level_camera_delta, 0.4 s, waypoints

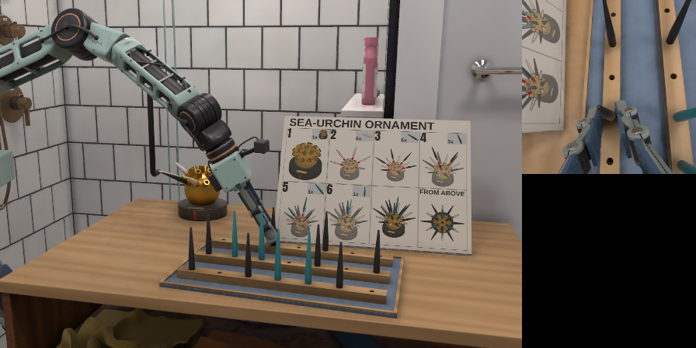R 20 373 1107, 51 86 -2, -3 0 -100, 20. Base. Camera 425, 0 22 98, 100 0 0

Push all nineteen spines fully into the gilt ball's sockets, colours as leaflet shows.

R500500500500500500480 B500500500
